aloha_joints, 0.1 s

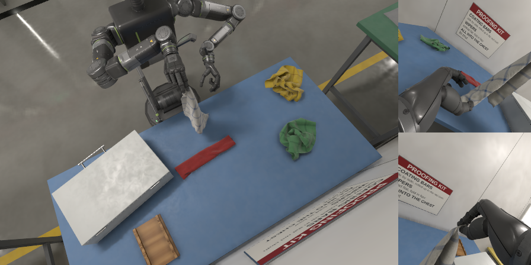R joints 111 14 -79 96 25 -100 82, 578 -17 1283, 70 -11 -71, 68 -20 71, 0, tips 13 37 125, 24 44 123, 6 49 126, -10 43 56, -22 41 51. L joints 33 65 -54 139 -7 -50 152, 441 141 1002, 51 -80 -31, -84 -54 1, 44, tips 15 -17 124, 24 -76 125, 6 -76 125, -10 -41 66, -21 -40 59. Torso joints 288. Base. Camera 1054 -152 2019, -36 12 -92, 46 88 -6
[0.573, 1.130, -0.940, 2.431, -0.128, -0.864, 2.646, 0.46, 0.015, -0.017, 0.124, 0.024, -0.076, 0.125, 0.006, -0.076, 0.125, -0.010, -0.041, 0.066, -0.021, -0.040, 0.059, 1.930, 0.238, -1.372, 1.671, 0.444, -1.745, 1.423, 0.00, 0.013, 0.037, 0.125, 0.024, 0.044, 0.123, 0.006, 0.049, 0.126, -0.010, 0.043, 0.056, -0.022, 0.041, 0.051, 0.288, 0.000, 0.000, 0.000]

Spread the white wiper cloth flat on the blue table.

[0.579, 1.007, -0.965, 2.460, -0.160, -1.028, 2.595, 0.46, 0.015, -0.017, 0.124, 0.024, -0.077, 0.125, 0.006, -0.076, 0.125, -0.010, -0.040, 0.065, -0.021, -0.040, 0.059, 1.945, 0.184, -1.399, 1.594, 0.419, -1.842, 1.439, 0.00, 0.019, 0.068, 0.111, 0.019, 0.035, 0.118, 0.005, 0.034, 0.117, -0.010, 0.042, 0.056, -0.021, 0.041, 0.051, 0.288, 0.000, 0.000, 0.000]
